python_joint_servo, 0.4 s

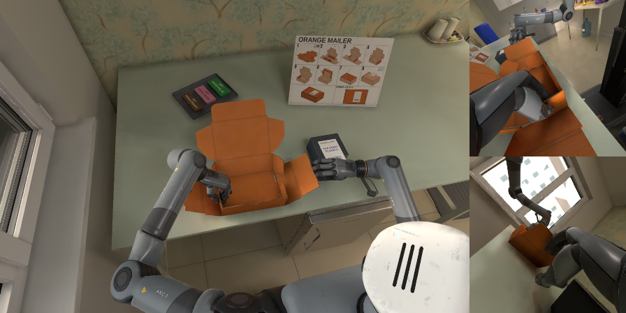R joints -2 28 9 105 111 -78 -83, 487 -185 1058, 29 71 -65, 4 67 74, 54, tips 17 12 124, 27 82 125, 6 82 125, -16 82 121. L joints 32 56 -30 103 103 -89 -48, 473 189 1052, -28 2 -96, 5 100 0, 0, tips 17 -39 123, 24 -53 124, 6 -52 123, -13 -50 120. Torso joints 810. Base. Camera 78 243 1938, 53 -14 -84, -23 -97 2
right.servo_j([-0.027, 0.485, 0.162, 1.830, 1.943, -1.367, -1.442])
right.gripper.move(0.054)
right.move_thumb(0.017, 0.012, 0.124)
right.move_index(0.027, 0.082, 0.125)
right.move_middle(0.006, 0.082, 0.125)
right.move_ring(-0.016, 0.082, 0.121)
left.servo_j([0.560, 0.972, -0.527, 1.790, 1.799, -1.546, -0.831])
left.gripper.move(0.000)
left.move_thumb(0.017, -0.039, 0.123)
left.move_index(0.024, -0.053, 0.124)
left.move_middle(0.006, -0.052, 0.123)
left.move_ring(-0.013, -0.050, 0.120)
torso.move(0.810)
base.move(0.000, 0.000, 0.000)

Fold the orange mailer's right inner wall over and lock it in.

right.servo_j([-0.045, 0.405, 0.148, 1.907, 1.942, -1.277, -1.431])
right.gripper.move(0.061)
right.move_thumb(0.017, 0.008, 0.124)
right.move_index(0.027, 0.085, 0.125)
right.move_middle(0.006, 0.085, 0.125)
right.move_ring(-0.016, 0.085, 0.121)
left.servo_j([0.556, 0.973, -0.528, 1.792, 1.795, -1.541, -0.832])
left.move_thumb(0.022, -0.069, 0.108)
left.move_index(0.022, -0.033, 0.114)
left.move_middle(0.006, -0.046, 0.120)
left.move_ring(-0.013, -0.047, 0.119)
